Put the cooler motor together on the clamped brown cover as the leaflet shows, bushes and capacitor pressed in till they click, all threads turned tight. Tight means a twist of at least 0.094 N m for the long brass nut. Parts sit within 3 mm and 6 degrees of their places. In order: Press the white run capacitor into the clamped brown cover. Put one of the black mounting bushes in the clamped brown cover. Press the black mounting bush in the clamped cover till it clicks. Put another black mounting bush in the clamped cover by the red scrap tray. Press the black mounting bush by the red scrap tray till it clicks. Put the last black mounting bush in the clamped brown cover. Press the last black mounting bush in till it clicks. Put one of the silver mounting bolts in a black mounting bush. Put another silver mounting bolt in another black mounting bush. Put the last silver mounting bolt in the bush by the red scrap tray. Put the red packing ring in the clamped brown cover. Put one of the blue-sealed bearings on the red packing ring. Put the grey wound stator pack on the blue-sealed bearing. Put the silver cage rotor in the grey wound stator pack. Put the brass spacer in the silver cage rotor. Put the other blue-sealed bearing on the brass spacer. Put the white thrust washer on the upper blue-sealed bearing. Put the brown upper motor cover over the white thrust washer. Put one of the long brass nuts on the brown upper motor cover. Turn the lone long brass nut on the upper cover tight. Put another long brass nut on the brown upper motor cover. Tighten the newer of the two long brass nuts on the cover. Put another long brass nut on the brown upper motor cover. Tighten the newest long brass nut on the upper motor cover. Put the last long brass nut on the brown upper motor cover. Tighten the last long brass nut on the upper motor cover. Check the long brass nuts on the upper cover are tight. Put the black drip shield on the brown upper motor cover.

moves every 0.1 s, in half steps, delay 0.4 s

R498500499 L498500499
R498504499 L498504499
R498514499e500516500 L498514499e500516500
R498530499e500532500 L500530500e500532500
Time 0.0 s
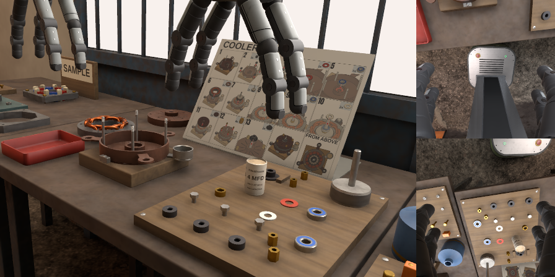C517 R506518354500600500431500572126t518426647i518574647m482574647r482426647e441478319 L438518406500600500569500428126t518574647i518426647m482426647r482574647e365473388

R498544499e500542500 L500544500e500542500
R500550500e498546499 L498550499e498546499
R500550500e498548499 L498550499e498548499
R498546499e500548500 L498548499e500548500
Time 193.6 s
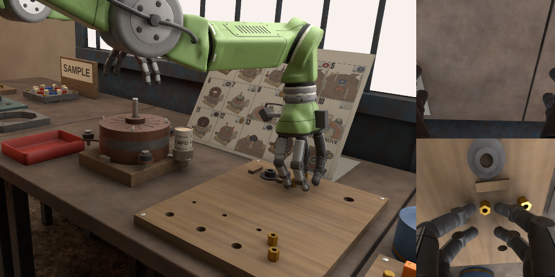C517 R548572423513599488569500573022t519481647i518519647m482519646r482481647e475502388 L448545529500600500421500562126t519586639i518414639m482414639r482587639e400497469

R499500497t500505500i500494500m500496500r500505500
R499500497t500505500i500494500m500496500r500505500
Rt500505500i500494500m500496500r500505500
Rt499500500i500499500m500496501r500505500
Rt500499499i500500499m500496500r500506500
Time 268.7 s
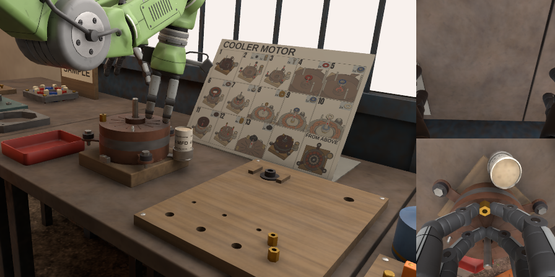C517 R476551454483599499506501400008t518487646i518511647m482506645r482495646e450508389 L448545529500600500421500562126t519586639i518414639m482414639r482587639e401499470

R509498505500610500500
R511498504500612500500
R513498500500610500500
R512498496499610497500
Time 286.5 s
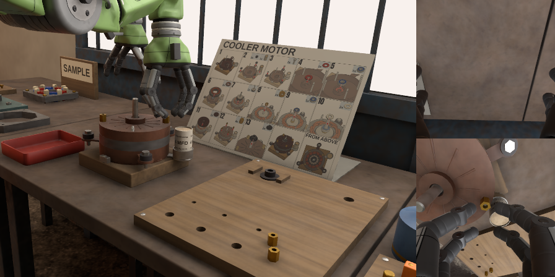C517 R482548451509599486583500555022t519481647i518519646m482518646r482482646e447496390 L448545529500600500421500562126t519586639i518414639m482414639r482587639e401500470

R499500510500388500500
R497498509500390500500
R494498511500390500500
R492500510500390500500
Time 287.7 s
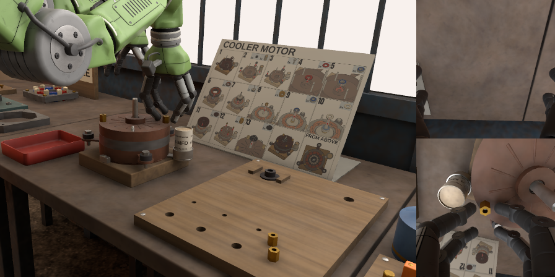C517 R481551458505599516405500530022t519481647i518519646m482519646r482482646e445512382 L448545529500600500421500562126t519586639i518414639m482414639r482587639e401500470

Rm500496500r500504500
Rt500504500i500496500m500495500r500504500
Rt500504500i500496500m500495500r500504500
Rt500499500i500496500m500495500r500504500
Ri500496500m500495500r500505500
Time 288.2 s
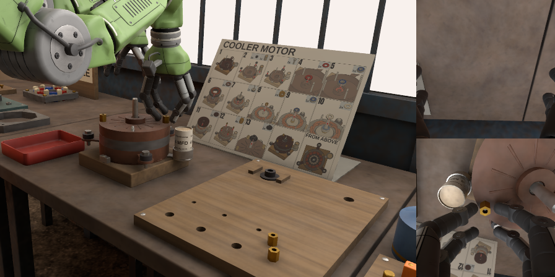C517 R481551458505599516405500530015t519486646i518517646m482517646r482484646e445512382 L448545529500600500421500562126t519586639i518414639m482414639r482587639e401500470

R498500499i500501500m500495500r500505500
Rm500495500r500505500
Rm500495500r500505500
Rt500506498i500490497m500492497r500508497
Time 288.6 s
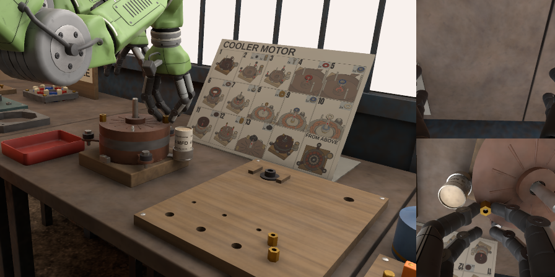C517 R481551458505599516405500530011t519486647i518514647m482511647r482488646e445512382 L448545529500600500421500562126t519586639i518414639m482414639r482587639e401500470

Rt500518492i500474487m500477486r500523486
Rt500527485i500461476m500464473r500536473
Rt500529483i500460472m500462470r500538470
R501498498501506498500
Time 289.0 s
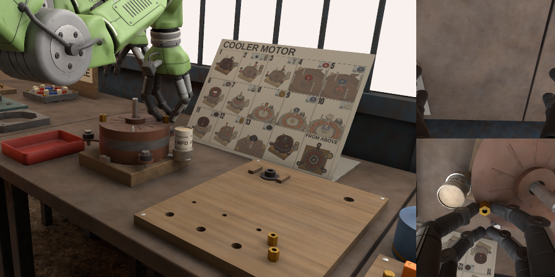C517 R481551459505599516405500530013t519485646i518514647m482507647r482493647e445512382 L448545529500600500421500562126t519586639i518414639m482414639r482587639e401500470

R504498495501538498500i500461473r500537472
R508498494502572501500
R509498493502590501500
R507498492500586500500
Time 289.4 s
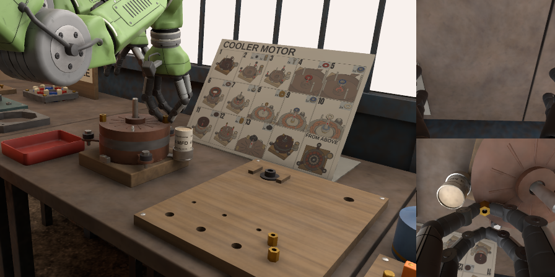C517 R481552459505599516405500531006t519488646i518511646m482504645r482495645e445512382 L448545529500600500421500562126t519586639i518414639m482414639r482587639e401500470

R505498493500554500500
hold
hold
hold
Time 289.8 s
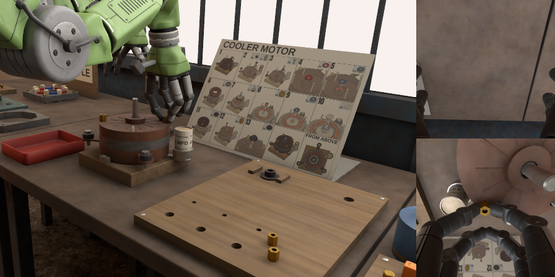C517 R483552457513598512433500574006t519488646i518511646m482504645r482495645e445510382 L448545529500600500421500562126t519586639i518414639m482414639r482587639e401500470

hold
R501498496500528500500
R503498492500556500500
R503498491500566500500
R501498490500560500500
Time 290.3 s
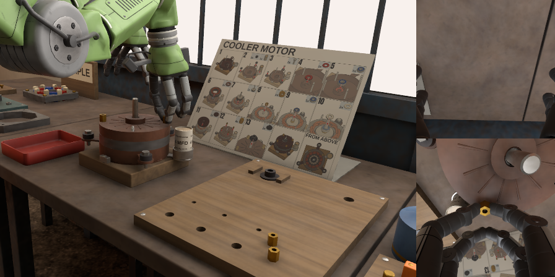C517 R483552457515598510446500584006t519488646i518511646m482504645r482495645e445510382 L448545529500600500421500562126t519586639i518414639m482414639r482587639e401500470

R500498494500538500500
hold
hold
hold
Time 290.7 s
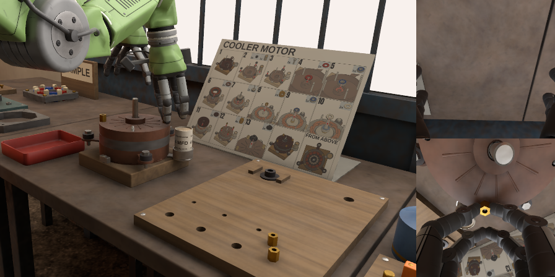C517 R484552456517598504475500597006t519488646i518511646m482504645r482495645e445508383 L448545529500600500421500562126t519586639i518414639m482414639r482587639e401500470

hold
hold
R499498496502528501500
R499498491502556501500
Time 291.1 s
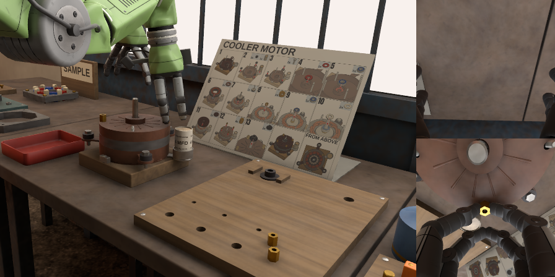C517 R484552455517598501492500600006t519488646i518511645m482504645r482495645e445507384 L448545529500600500421500562126t519586639i518414639m482414639r482587639e401500470

R497498490500566500500
R497498490500562500500e504488514
R498498495500538500500
R499498497
hold
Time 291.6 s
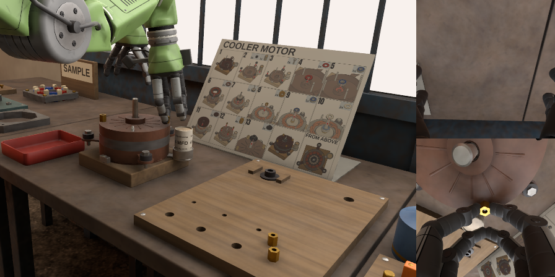C517 R484552454517598497518499598006t518488646i518511645m482504645r482495645e445504385 L448545529500600500421500562126t519586639i518414639m482414639r482587639e401500470

hold
hold
hold
R496498494500544500500
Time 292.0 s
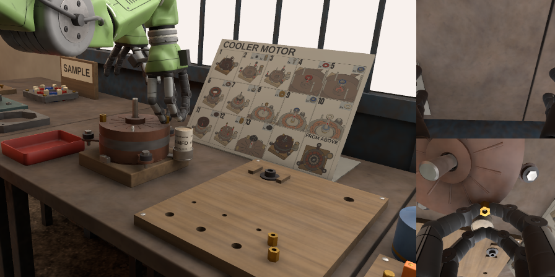C517 R484552453516598493540500592006t518488646i518510645m482504645r482495645e446503386 L448545529500600500421500562126t519586639i518414639m482414639r482587639e401500470

R495498490500580500500
R494498492502560501500
hold
R499498497501504498500
hold
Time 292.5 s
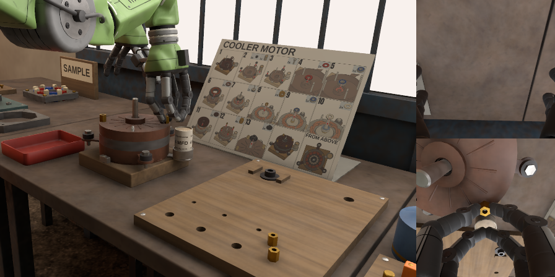C517 R483552452514598490558500582006t518488646i518511645m482504645r482495645e446502387 L448545529500600500421500562126t519586639i518414639m482414639r482587639e401500470

hold
hold
R497498497500522500500
R495498496500540500500
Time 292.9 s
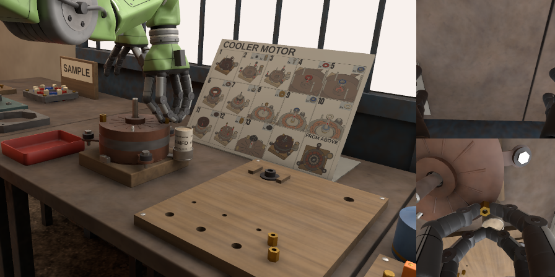C517 R483552452513598488571499570006t518488646i518511645m482504645r482495645e446500388 L448545529500600500421500562126t519586639i518414639m482414639r482587639e401500470

R497498497502530501500
hold
R499498497500502500500
hold
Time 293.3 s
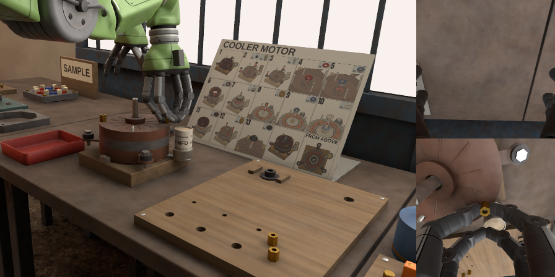C517 R483552451512598486578499562006t518488646i518511645m482504645r482495645e446499388 L448545529500600500421500562126t519586639i518414639m482414639r482587639e401500470

hold
R497498497500518500500
R495498496502532501500i499461473
R497498497502524501500i499461473
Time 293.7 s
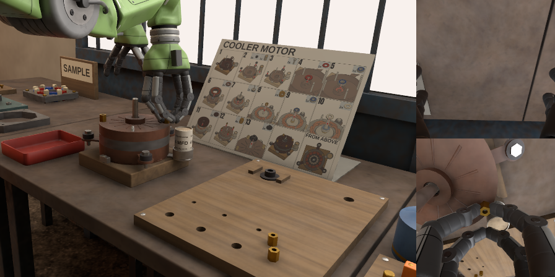C517 R482552451510598486583499556006t518488646i518511645m482504645r482495645e447498389 L448545529500600500421500562126t519586639i518414639m482414639r482587639e401500470

Ri498461473
Ri498461473
Ri498461473
Ri498461473
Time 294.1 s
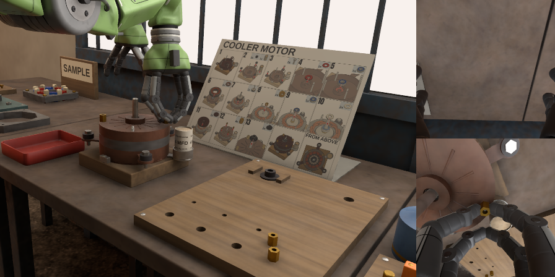C517 R482552451508599485590499543006t517488646i518511645m482504645r482495645e447496389 L448545529500600500421500562126t519586639i518414639m482414639r482587639e401500470

Rt501522488i498469481m500470480r500530480 L501498503r500499500
R500496500t500508497i499488496m500489495r500511495 L507498522
R500494500t500499500i500500501m500501500r500499500 L515498541
R498490499t500499500i500501500 L518498551
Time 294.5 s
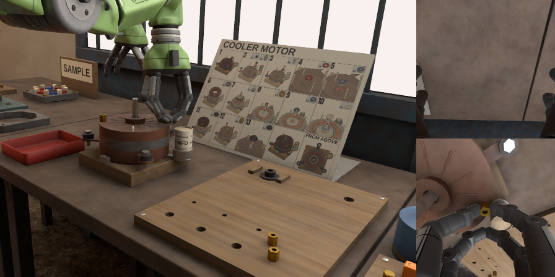C517 R482552451508599485590499543006t517488646i518511645m482504645r482495645e447496389 L448545529500600500421500562126t519586639i518414639m482414639r482587639e401500470

R501484498501498498500t500499499i500501499m500501499r500499499 L515498548501500498500
R512472489501488498500t500499499i500502499m500501499r500499499 L509498529
R528464476500470500500t501496500i500506500m500507500r500493500
R554486453499440502500t501495501m500510501r500490501
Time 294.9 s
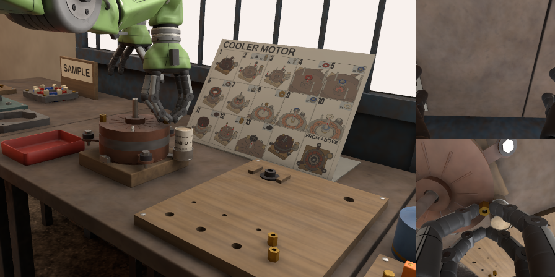C517 R482551451508599485591499543010t517486646i518512647m482506646r482493646e447496389 L450545535500600500421500562126t519586639i518414639m482414639r482586639e404499474

R582516435500414500500t501497500m500510501r500491501
R592534426500400500500t501500500r500494501
R591540428498398499500i500501500
R585540428499396497500
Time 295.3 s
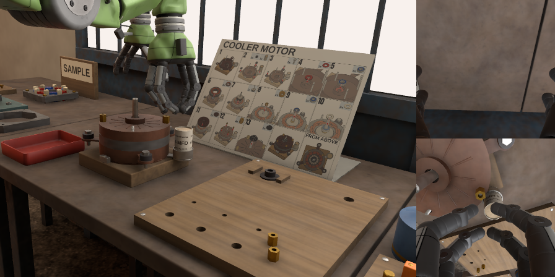C517 R488546447512599488578499563019t518482646i518517646m482512646r482487646e447496386 L452545540500600500421501562126t519586639i518414639m482414639r482586639e407497479

R580536424499394497500
R571532417499394497500
R564528414499394497500t500499500
R554522407499392497500
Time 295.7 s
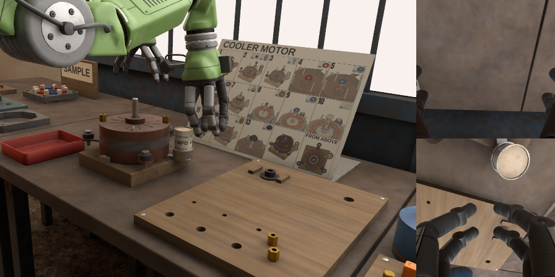C517 R506553434516599497524499597021t518481646i518518646m482518646r482482646e448506378 L452545540501600500421500562126t519586639i518414639m482414639r482586639e407497479

R547516402501394498500
R541514400501396498500
R537510401499398496500
R528506414499414497500
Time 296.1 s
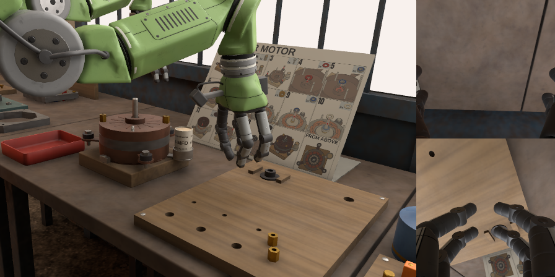C517 R520559416514599510447499585021t519481646i518519646m482519646r482482646e447513371 L452545540501600500421501562126t519586639i518414639m482414639r482586639e407497479

R520504437499436497500
R510500465499466497500
R502498488e513514500
Re508514501
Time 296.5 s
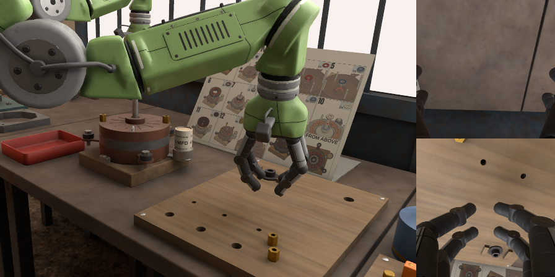C517 R529562396504598518403500525022t519481646i518519646m482519646r482482646e451515367 L452545540501600500421500562126t519586639i518414639m482414639r482586639e407497479

R497498501498500499500
R498500499
hold
B493495500
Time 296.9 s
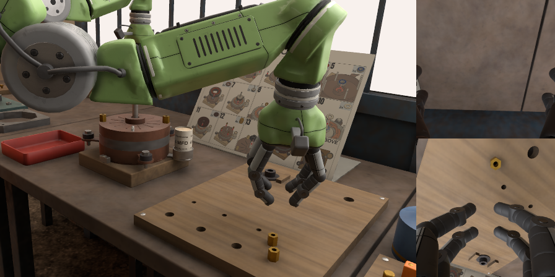C517 R531562389501598518400500504022t519481646i518519646m482519646r482482646e455517366 L452545540501600500421500562126t519586639i518414639m482414639r482586639e407497479

B483487499
B475482499
R496496488 B476482499
B485489499
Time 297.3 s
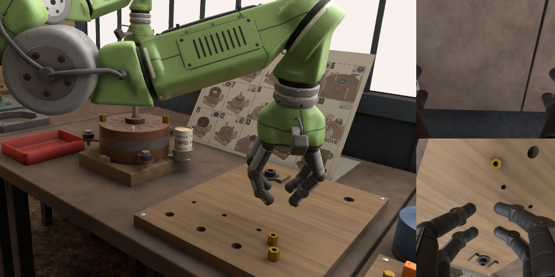C517 R531563389501598517400500504022t519481646i518519646m482519646r482482646e455517365 L452546540500600500421501562126t519586639i518414639m482414639r482586639e406497478

hold
hold
hold
hold
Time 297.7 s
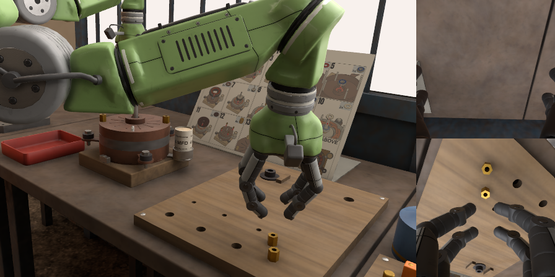C517 R526562375502598519400501504022t519481646i518519646m482519646r482482646e451517354 L447544526501600501422500562126t519586639i518414639m482414639r482586639e402497467

hold
hold
hold
hold
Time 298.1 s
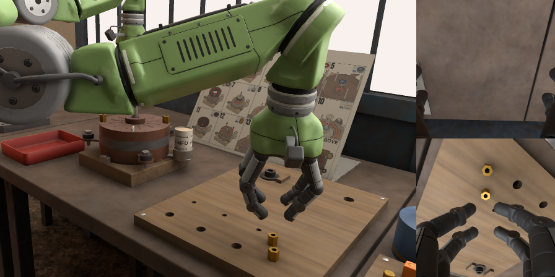C517 R527563379501599517400500504022t519481646i518519646m482519646r482482646e451517355 L449546530500600499422501562126t519586639i518414639m482414639r482586639e403497468

hold
R502520507
R502538507
R499542502500498500500
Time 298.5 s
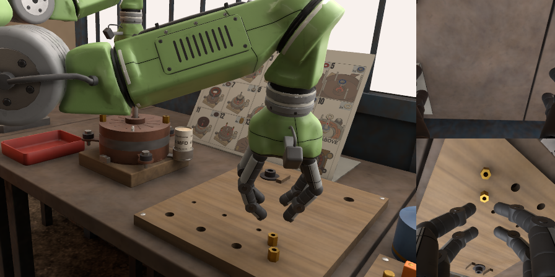C517 R526562377501598518400501504022t519481646i518519646m482519646r482482646e451517355 L448545528501600500422500562126t519586639i518414639m482414639r482586639e402497468

R499536497
R499520497
R498506499
hold
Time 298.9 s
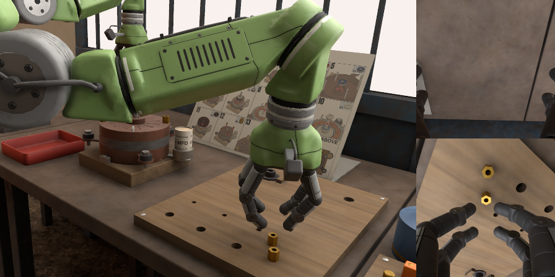C517 R527569379501598518400500503022t519481646i518519646m482519646r482482646e451518355 L448545529500600500422500562126t519586639i518414639m482414639r482586639e403497468

hold
hold
hold
hold
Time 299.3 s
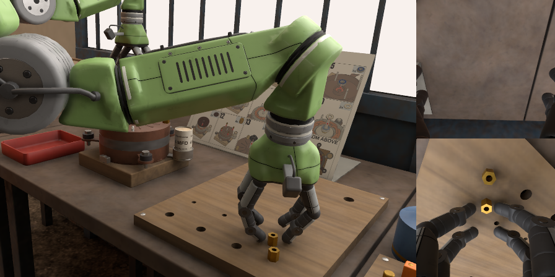C517 R527572378501598518400500503022t519481646i518519646m482519646r482482646e451519355 L448545528501600500422500562126t519586639i518414639m482414639r482586639e403497468

R498498499
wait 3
R498500495t500504500i500496500m500496500r500505500
R496500492
Rt500504500i500496500m500496500r500505500
Rt500504500i500496500m500496500r500505500
Rt500504500i500496500m500496500r500505500
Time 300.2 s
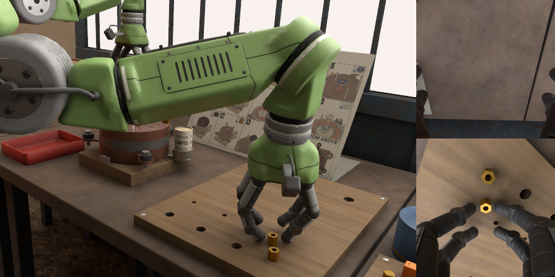C517 R527572379501598518400500503022t519481646i518519646m482519646r482482646e451519355 L448545529500600500422500562126t519586639i518414639m482414639r482586639e403497468

Rt500504500i500496500m500496500r500505500
Rt500499500i500501500m500496500r500505500
Rm500496500r500505500
Rm500495500r500504500
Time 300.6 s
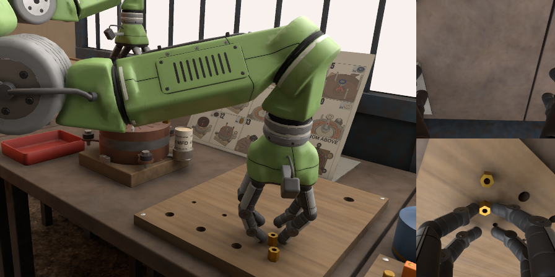C517 R527572378501598518400500503011t519486646i518514646m482513646r482488647e450519355 L448545528501600500422500562126t519586639i518414639m482414639r482586639e403497468

Rm500495500
Rt500501500i500499500m500499499r500502499
Rt500507497i500489496m500490495r500511494
Rt500513495i500482493m500483491r500519490
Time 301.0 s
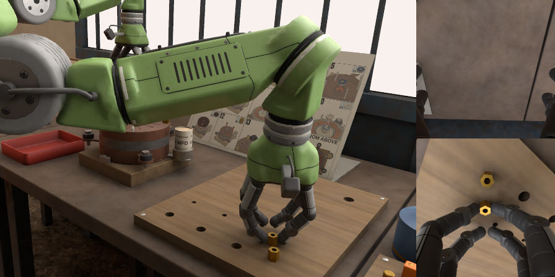C517 R527572378501598518400500503012t519486647i518514646m482509646r482494647e450519355 L448545529500600500422500562126t519586639i518414639m482414639r482586639e403497468

Rt500509496i500487495m500487494r500514493
R498496499t500509497i500487495m500487494r500514494
R498484499t500509496i500487494m500486493r500514493
R496472505500498500500i500486494r500515492
R480462527500488500500t500510496m500485493
R462458554500478500500i500485494r500516492
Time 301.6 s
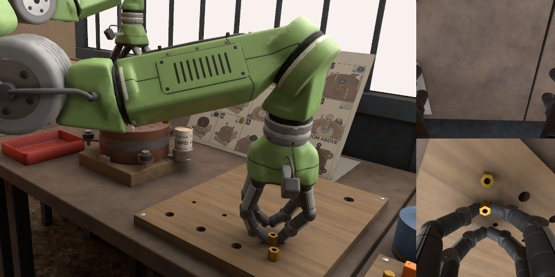C517 R527572378501598518400500503008t519488646i518512646m482507646r482496646e450519355 L448545529500600500422500562126t519586639i518414639m482414639r482586639e403497468

R444462580499468502500t500511495i500484493m500483492r500517491
R435470596499460502500t500513494i500482491m500481490r500519489
R430470603500458500500t500514494i500479490m500479489r500522488
R433468601502458501500t500515493i500478489m500477488r500523487
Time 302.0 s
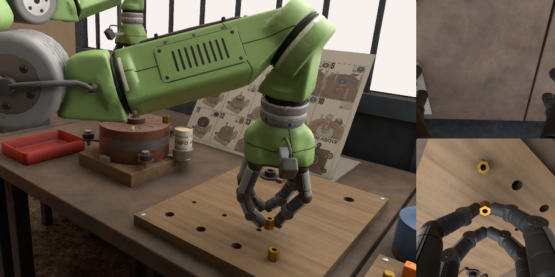C517 R523565384500598517400501495008t519488646i518512646m482507646r482496646e449518356 L448545528500600500422500562126t519586639i518414639m482414639r482586639e403497468

R435466602501456503500m500477487
R435464602501458503500
R436462603501458503500
R437460601501458503500
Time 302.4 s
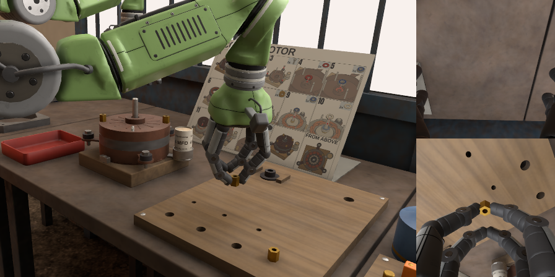C517 R510559402496599516405501470007t519488646i518511646m482507646r482496646e446516358 L448545529500600500422500562126t519586639i518414639m482414639r482586639e403497468

R438458599501458503500
R438456599502458501500
R436460598502458501500
R433464595501458503500
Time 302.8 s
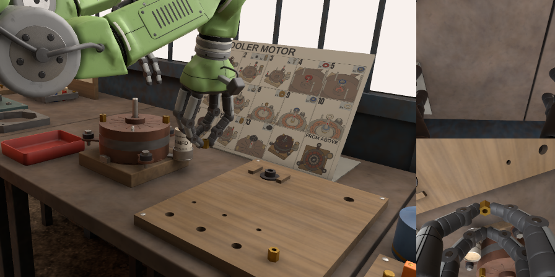C517 R497551424490599513419500441007t519488646i518511646m482506646r482496646e448512365 L448545529500600500422500562126t519586639i518414639m482414639r482586639e403497468

R427470593501458503500e501458564 Le501502503
R422476589502456501500
R415490580502456501500
R414502570502458501500
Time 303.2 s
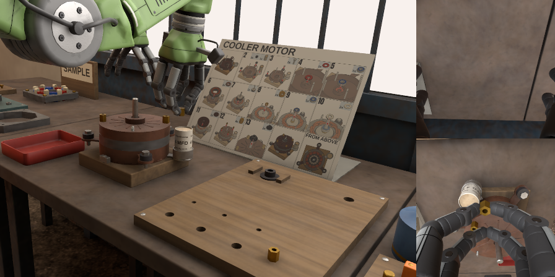C517 R482542448486599509444499417007t519488646i518511646m482506646r482496646e451503381 L448545529500600500422500562126t519586639i518414639m482414639r482586639e403497468

R425510550504468501500
R446514528504478501500
R471510509502488501500
hold
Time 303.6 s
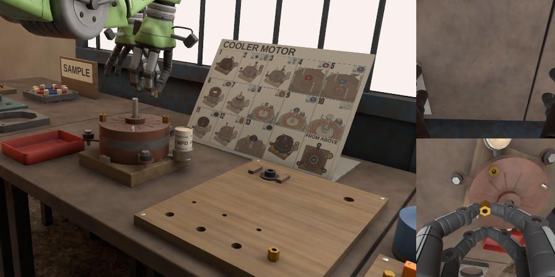C517 R464540466483599503473499404007t519488646i518511646m482506646r482496646e448498394 L448545529501600500422500562126t519586639i518414639m482414639r482586639e403498468

hold
hold
hold
hold
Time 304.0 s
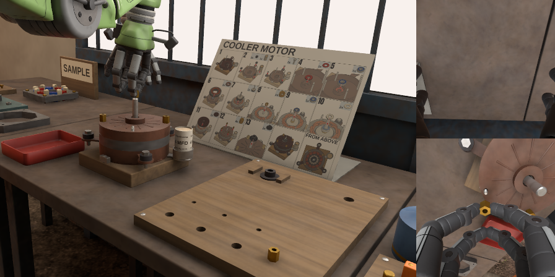C517 R457542470483599502484499401007t519488646i518511646m482506646r482496646e446498397 L448545529501600500422500562126t519586639i518414639m482414639r482586639e403498468

R500506494502468501500
R502514488502436501500
R503516486500424500500
R503518486501428498500
R502520488503446499500
